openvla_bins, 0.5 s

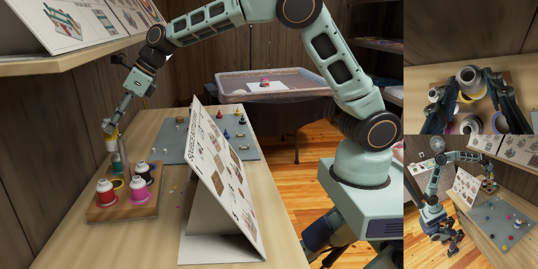R -263 -30 791, -56 80 21, -16 -36 92, 42. Base. Camera 1342, -7 -91 -40

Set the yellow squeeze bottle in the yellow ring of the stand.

125 191 125 133 115 128 74 128 128 128
